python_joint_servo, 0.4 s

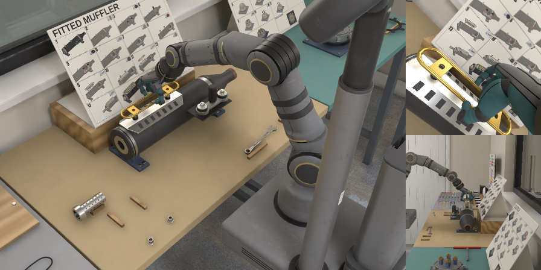R joints -24 20 -25 100 19 25 -10, 569 40 975, 0 4 -100, 100 -1 0, 23, tips 15 15 91, 14 63 91, 6 38 53. Torso joints 524. Base. Camera -306 773 1828, 51 -55 -66, -74 -68 0
arm.servo_j([-0.419, 0.348, -0.433, 1.752, 0.324, 0.437, -0.171])
arm.gripper.move(0.023)
arm.move_thumb(0.015, 0.015, 0.091)
arm.move_index(0.014, 0.063, 0.091)
arm.move_middle(0.006, 0.038, 0.053)
torso.move(0.524)
base.move(0.000, 0.000, 0.000)

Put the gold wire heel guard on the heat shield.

arm.servo_j([-0.347, 0.386, -0.389, 1.676, 0.382, 0.552, -0.236])
arm.gripper.move(0.008)
arm.move_thumb(0.014, 0.026, 0.087)
arm.move_index(0.015, 0.054, 0.088)
